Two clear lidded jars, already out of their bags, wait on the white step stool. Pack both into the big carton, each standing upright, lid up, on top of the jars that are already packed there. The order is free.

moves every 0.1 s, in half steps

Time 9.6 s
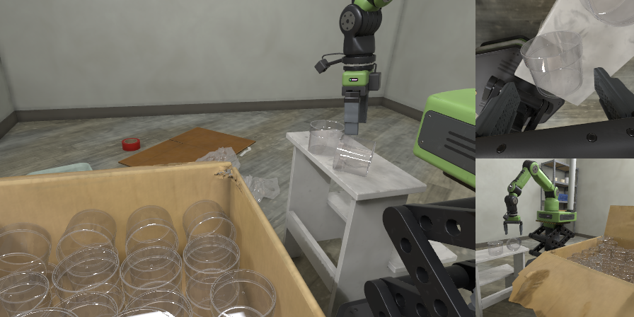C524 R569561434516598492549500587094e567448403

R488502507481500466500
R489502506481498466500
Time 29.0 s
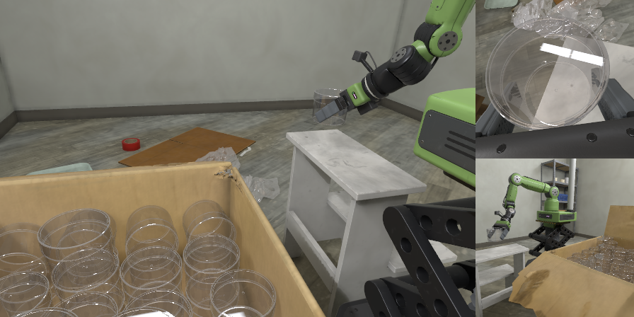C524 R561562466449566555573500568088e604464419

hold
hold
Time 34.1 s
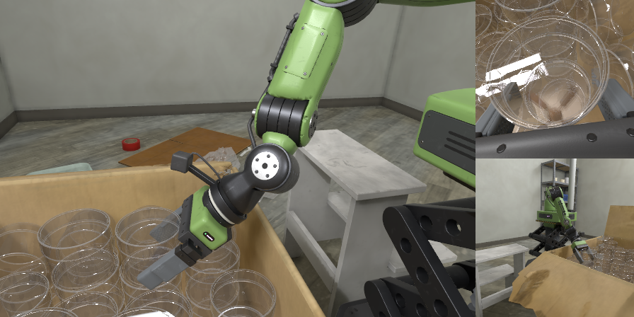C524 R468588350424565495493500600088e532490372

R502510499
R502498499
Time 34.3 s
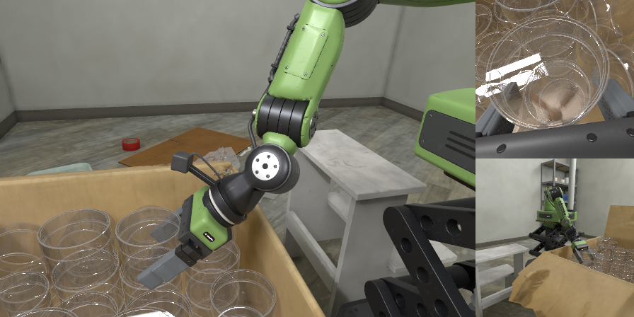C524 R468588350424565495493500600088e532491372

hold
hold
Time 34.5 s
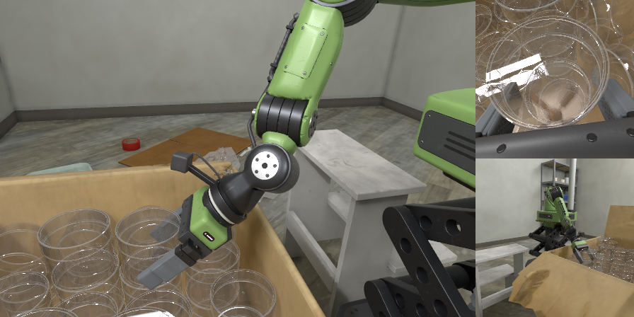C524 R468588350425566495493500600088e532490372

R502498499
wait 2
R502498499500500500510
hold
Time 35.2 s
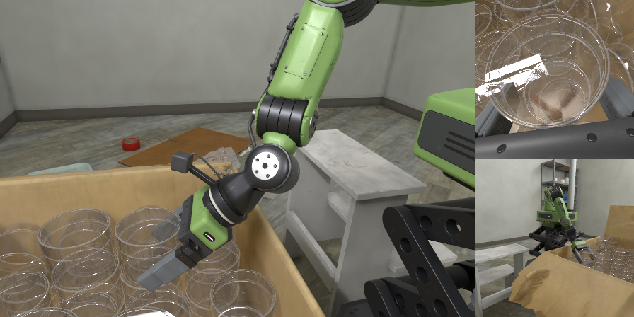C524 R468588350425566495493500600094e533490372

hold
hold
R511488500
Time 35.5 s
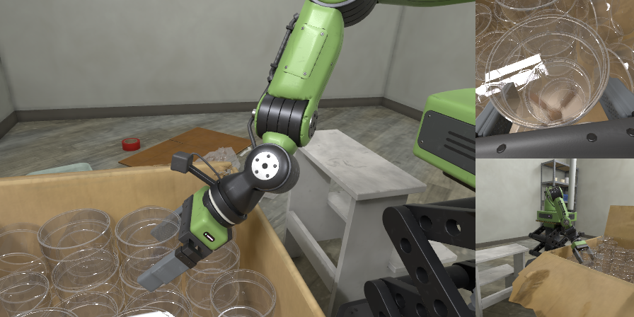C524 R468588350425566495493500600094e533490372

R526474501
R544458503
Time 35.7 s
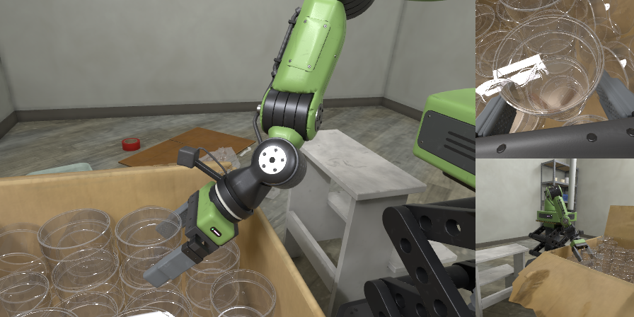C524 R471585350425566495493500600094e533488374

R560442506
R562428505
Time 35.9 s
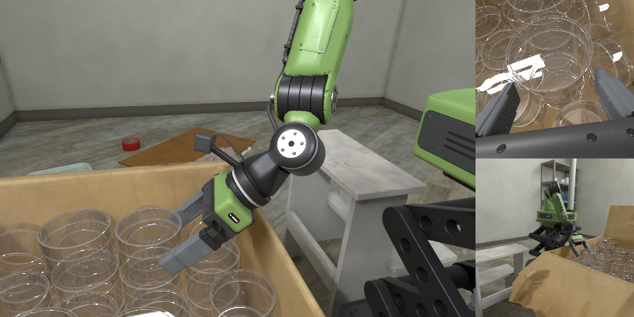C524 R478579350425566495493500600094e534483377

R551416505e513420519
R530414502e510414505
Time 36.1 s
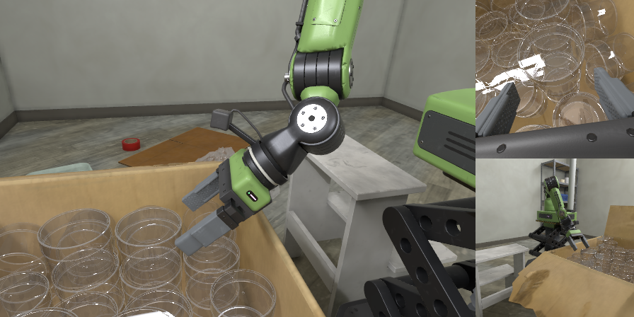C524 R482570351425566495493500600094e535475379

R513418500
R504430499
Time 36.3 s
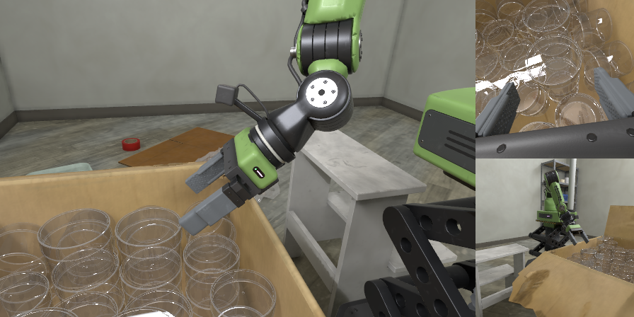C524 R483562351425565495493500600094e536466379

R501444497
R500460500
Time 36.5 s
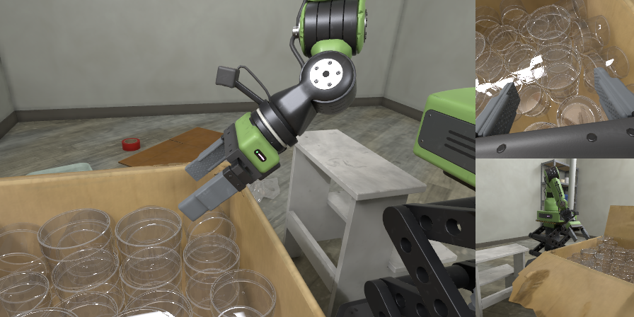C524 R483557351425566495493500600094e537460378

R500478500
hold
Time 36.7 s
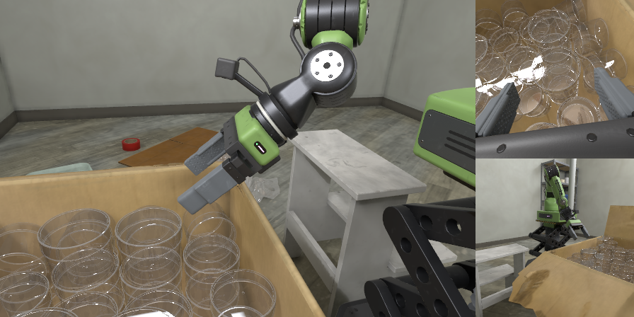C524 R483556351425566495493500600094e538458378

hold
hold
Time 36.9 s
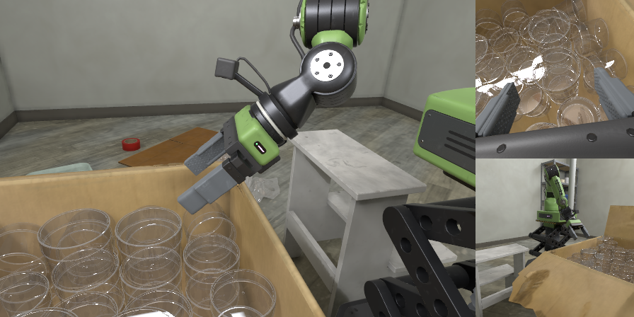C524 R483556351425566495493500600094e538457378

hold
hold
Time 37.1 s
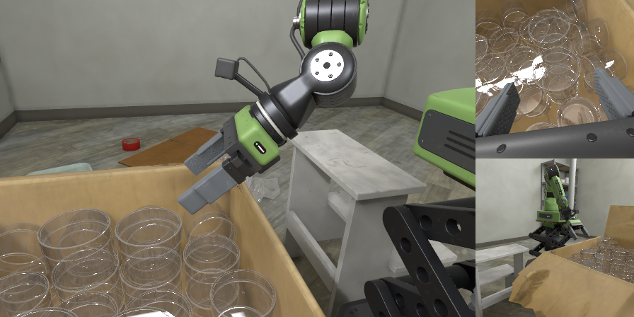C524 R483556351425566495493500600094e538457378

hold
hold
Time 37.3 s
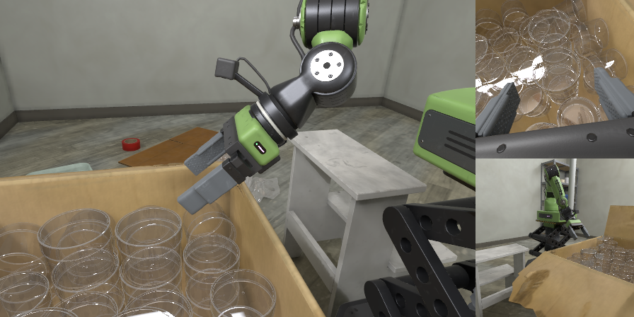C524 R483556351425566495493500600094e538457378

hold
hold
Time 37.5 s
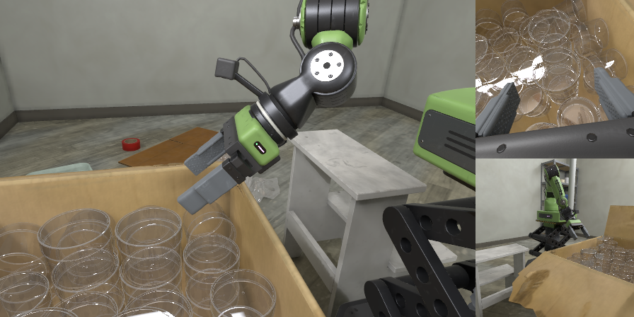C524 R483556351425566495493500600094e538457378

hold
hold
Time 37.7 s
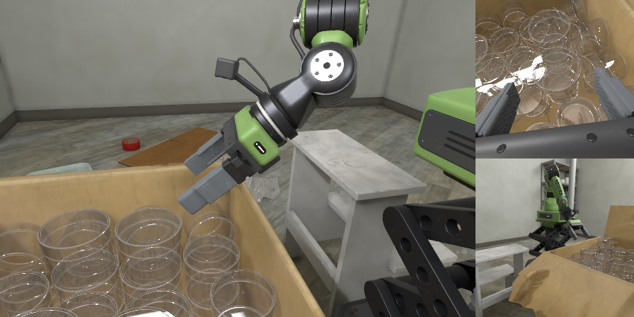C524 R483556351425566495493500600094e538458378

hold
hold
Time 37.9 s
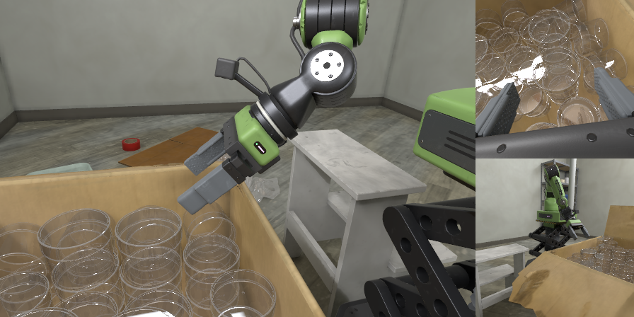C524 R483556351425566495493500600094e538458378

hold
hold
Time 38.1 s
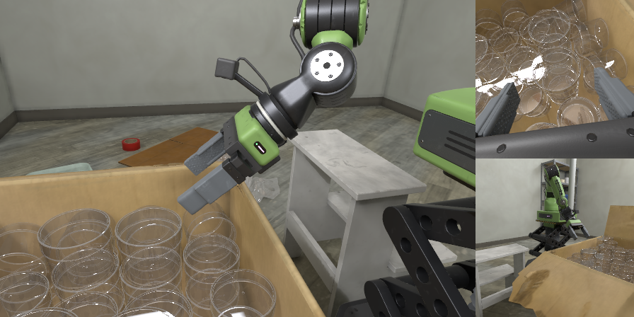C524 R483556351425566495493500600094e538458378

done
